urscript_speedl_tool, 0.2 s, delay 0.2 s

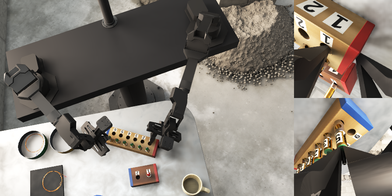R -264 1156 304, 36 89 30, -62 -1 79, 4. L -66 1226 283, -47 78 -42, 88 39 -27, 36. Camera 1275, -8 92 38, 100 8 0

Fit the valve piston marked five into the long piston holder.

speedl(in_tool([-0.057, 0.006, -0.077, 0.05, 0.01, 0.02]), a=5) # right
rq_move(255) # right
speedl(in_tool([0.000, 0.000, 0.000, 0.00, 0.00, 0.00]), a=5) # left
rq_move(156) # left
